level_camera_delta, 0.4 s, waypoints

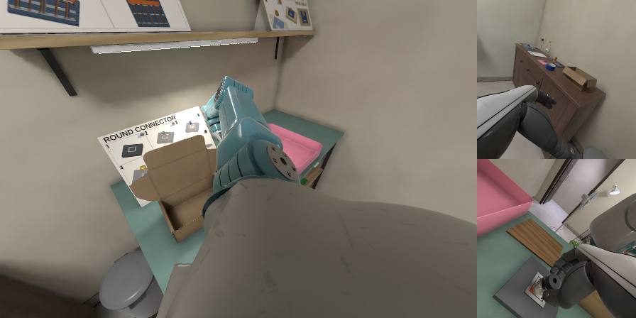R -51 482 598, 0 100 0, 57 0 -82, 32, tips 15 24 124, 24 70 125, 6 70 125. L -349 417 -253, -31 52 79, 90 -11 43, 96, tips 15 12 123, 21 -106 124, 4 -106 125. Base. Head -86 39. Camera 562, 0 63 77, 100 0 0

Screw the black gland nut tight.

R500499500500411500501t500500500i500500500m500500500 L500500500 B500500500
